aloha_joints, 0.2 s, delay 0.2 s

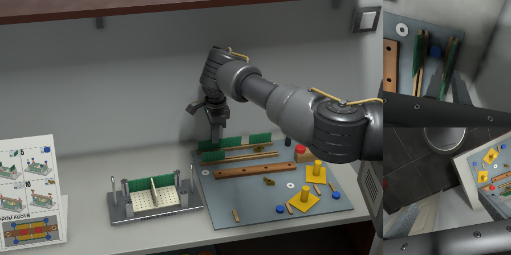R joints 156 6 -126 119 -34 46 -154, 381 -62 450, 0 0 -100, 0 100 0, 110. L joints 84 38 -114 50 -65 14 28, 605 478 68, 0 0 -100, 98 20 0, 19. Torso joints 843. Base. Camera -712 527 1066, 81 2 -59, 1 -100 -1
[1.462, 0.655, -1.998, 0.871, -1.129, 0.240, 0.491, 0.17, 2.715, 0.096, -2.191, 2.070, -0.586, 0.797, -2.693, 1.00, 0.843, 0.000, 0.000, 0.000]

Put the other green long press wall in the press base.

[1.433, 0.638, -2.001, 0.833, -1.105, 0.247, 0.480, 0.17, 2.715, 0.096, -2.191, 2.070, -0.586, 0.797, -2.693, 1.00, 0.843, 0.000, 0.000, 0.000]
